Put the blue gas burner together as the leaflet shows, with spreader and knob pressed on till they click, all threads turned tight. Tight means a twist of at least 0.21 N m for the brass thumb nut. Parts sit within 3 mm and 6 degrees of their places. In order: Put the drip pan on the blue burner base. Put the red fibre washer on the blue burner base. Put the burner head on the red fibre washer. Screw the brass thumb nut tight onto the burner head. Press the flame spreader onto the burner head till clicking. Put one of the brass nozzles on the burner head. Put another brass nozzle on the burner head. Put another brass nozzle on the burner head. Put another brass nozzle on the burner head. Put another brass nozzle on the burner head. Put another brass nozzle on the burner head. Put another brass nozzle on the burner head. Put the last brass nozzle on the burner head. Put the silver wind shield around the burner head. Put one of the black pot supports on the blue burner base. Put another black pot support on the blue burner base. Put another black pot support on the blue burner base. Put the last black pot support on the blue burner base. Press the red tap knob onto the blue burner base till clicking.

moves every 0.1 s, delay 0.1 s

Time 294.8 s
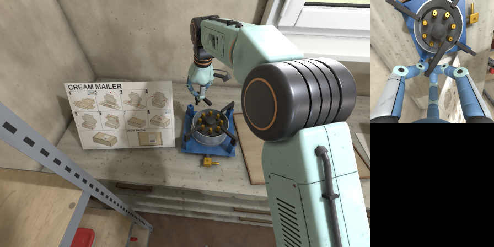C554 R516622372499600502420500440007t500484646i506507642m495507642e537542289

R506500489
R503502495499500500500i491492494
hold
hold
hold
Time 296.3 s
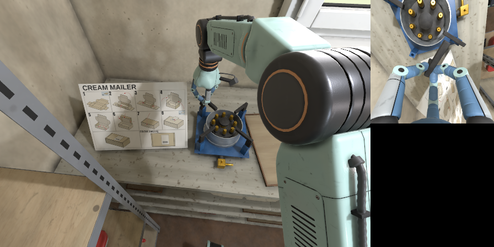C554 R519621366501600500420501440007t500484646i506507642m495507642e539536284

hold
hold
hold
hold
hold
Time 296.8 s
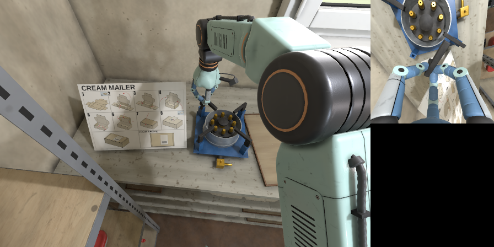C554 R519621366500600500420500440007t500484646i506507642m495507642e539536285

R500493500
R500485502
R501475510500500499500
R502473520500500498500
R503489535500500498500
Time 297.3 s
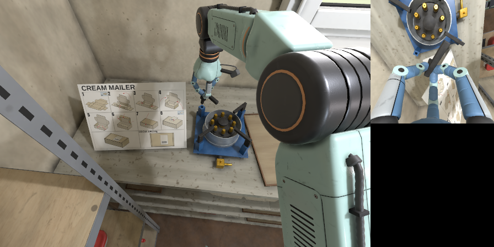C554 R519613369501600500420501440007t500484646i506507642m495507642e538537285

R504511544500500497500
R504534535500500497500
R502549520501500497500
R501547509501500497500
R500538503
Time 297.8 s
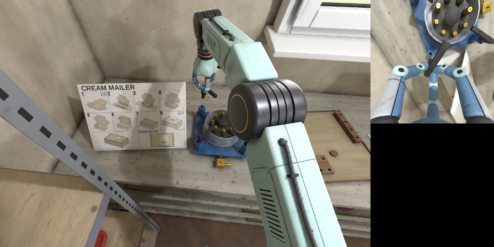C554 R521628385507600500420506440007t500484646i506507642m495507642e535562301

R500528501
R500518500
R500508500
hold
hold
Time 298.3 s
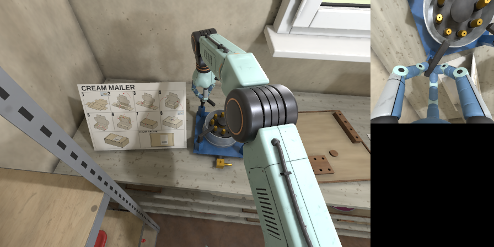C554 R521637386507600500420506440007t500484646i506507642m495507642e535565302

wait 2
R500500499
R499501499
R499503499
R499504499
R500504500
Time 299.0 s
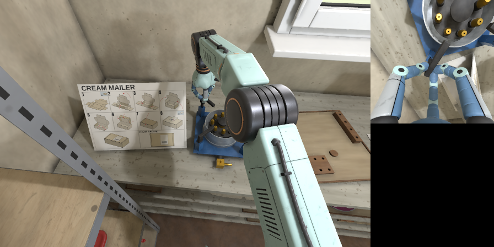C554 R521639385507600500420506440007t500484646i506507642m495507642e535564301

R500504500
R500504500
R500504500
R500505500
R500505500
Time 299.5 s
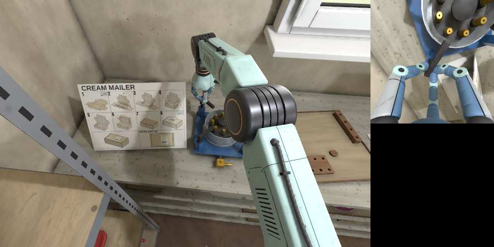C554 R521641385507600500420506440007t500484646i506507642m495507642e535565302

R500504500
R500504499
R500505499
R500505500
R500505500
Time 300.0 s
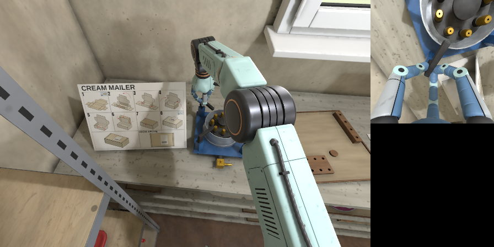C554 R521644385507600501420506440007t500484646i506507642m495507642e535566302

R500504500
R500503500
hold
hold
R500500500
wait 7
Rt500511495i494494496m506493496
Rt500504499i499498499m501498499
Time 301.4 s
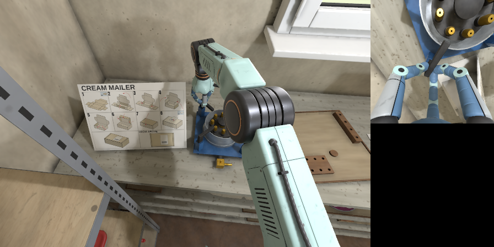C554 R521645385507600501420506440007t500484646i506507642m495507642e535566302

Rt500499500i502500500m498501500
Rt500497500i504502500m496502500
Rt500495499i506502500m494502500
Rt500494500i510504503m489504503
Rt500496500i510503503m489503503
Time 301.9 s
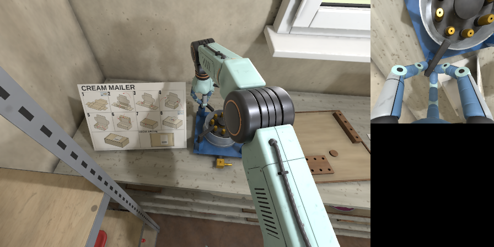C554 R521645385507600500420506440016t500479646i511508642m490509642e535566302

Ri508503504m491502504
R500499500m495501502
R500494500
R502487499
R509481493500504500500
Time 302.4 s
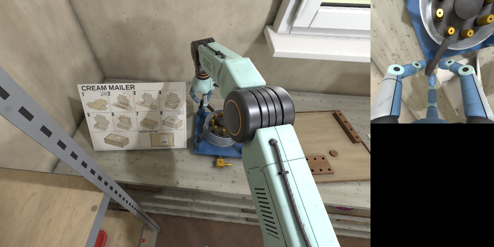C554 R521644385507600501420506440031t500476646i520512646m480511646e535566302

R520478486501509500500t500496501i504502500m496502501
R534481477501514501500
R545489469501519501500
R550497466501523501500m499501500
R551501464501525501500
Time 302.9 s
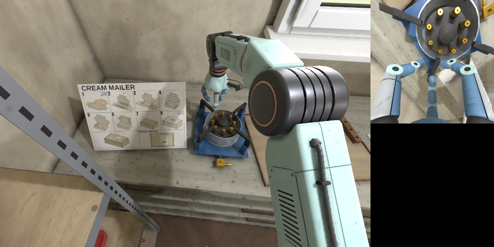C554 R538635374506600501408506462038t500473647i524514647m476513647e546543291

R551504464500525501500
R552505464500526501500
R551506465501527501500
R551508464501527501500
R551509464500527501500
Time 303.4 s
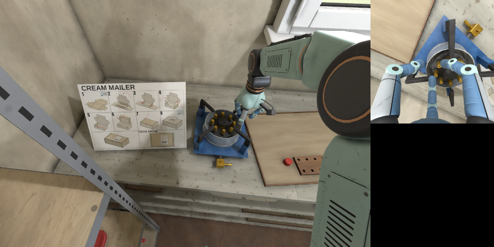C554 R563638356504600501400504506039t500473647i524514647m476514647e557532281

R551510465500528501500
R550512465500527501500
R550515465500526501500
R549518466500525501500
R548522467500525501500
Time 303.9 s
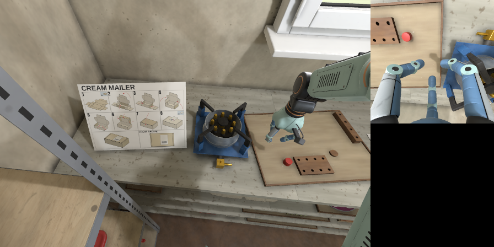C554 R590644336502600501416501555039t500473647i524514647m476514647e569526272

R543526469499523500500
R536529474499519500500
R525531482500515500500
R515530489500511500500
R507523495500506500500
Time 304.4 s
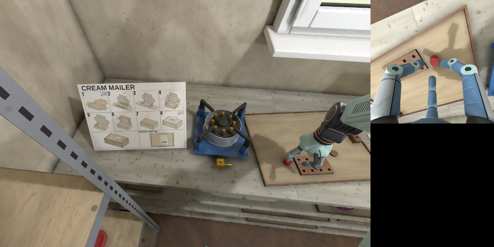C554 R611659320500600500444500583039t500473647i524514647m476514647e582531272

R502515499
R500507500
R500503501500500499500
hold
hold
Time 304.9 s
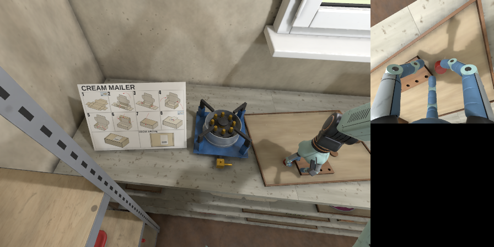C554 R613667319500600500449500586039t500473647i524514647m476514647e585535275

R499499500
hold
hold
hold
R499498503t500497500i502501500m498501500
R497496507
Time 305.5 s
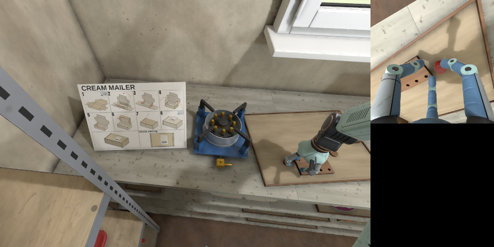C554 R613666319500600500449500586039t500473647i524514647m476514647e585535275

R494496513m498501500
R492498516
R495503511
R498506504
R500505501
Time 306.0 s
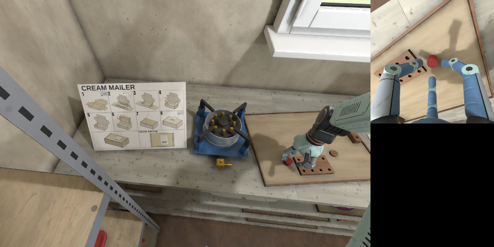C554 R610666325500600500449500586044t500470647i526515647m474515647e583537278

hold
R500500500
hold
hold
R500505500
R499510500
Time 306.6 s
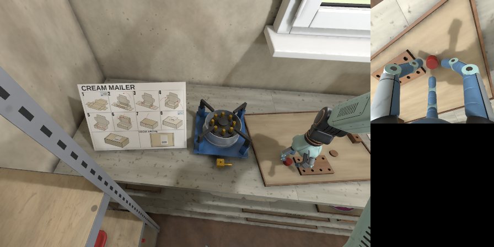C554 R610667325500600500449500586044t500470647i526515647m474515647e583537278

R499513500
R500513500t500502500i499499500m501499500
R500511500t500507497i492495497m508495497
R500507500t500502500i499499500m501499500
Rt500508497i490494496m510494496
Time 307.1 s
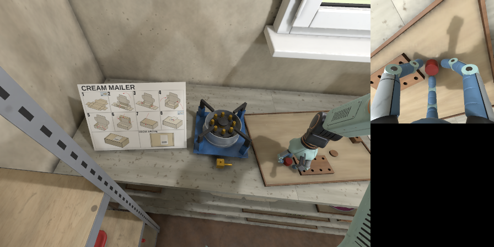C554 R610673325500600500449500586036t500474646i522513646m478513646e585541281

Rt500498501i502501501m498502501
Rt500503501i498499501m502499501
Rt500501500i498499500m502499500
Rt500513494i484491492m517490492
Rt500523488i472484482m528484482
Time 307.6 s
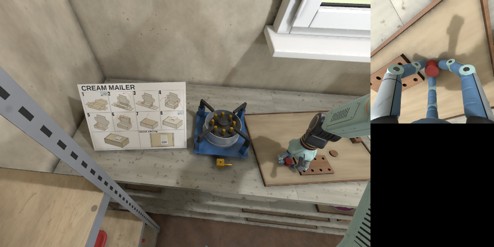C554 R610673325500600500449500586030t500476646i520511646m481511646e585541281

Rt500525487i471483480m530483480
Rt500523489
hold
hold
R499494499
